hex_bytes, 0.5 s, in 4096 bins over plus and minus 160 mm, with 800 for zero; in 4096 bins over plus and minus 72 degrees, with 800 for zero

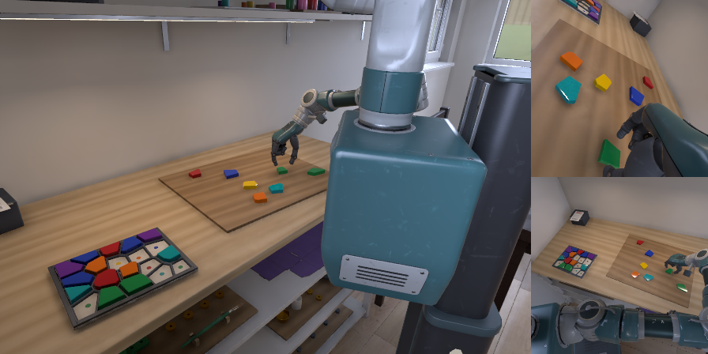R 73 450 1094, 0 100 0, -96 0 -30, 26, tips 15 19 124, 15 75 125, 6 44 74, -10 40 66, -21 39 59. Base. Camera 503, 1 42 91, 100 -2 0

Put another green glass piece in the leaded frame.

7F081A82E7F9803800B9F800800800800800800800800800800800800800800800800800800
